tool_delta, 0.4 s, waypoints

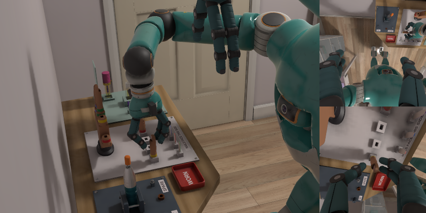R -56 629 943, 7 100 5, 84 -8 54, 29, tips 0 -24 145, 12 22 146, -12 22 147. L 76 276 697, 0 100 0, -25 0 97, 126, tips 0 75 145, 12 -74 147, -12 -74 147. Base. Camera 1484, -3 49 87, 100 5 0

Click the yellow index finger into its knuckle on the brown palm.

R500500500500500500490t500506500i500495500m500493500
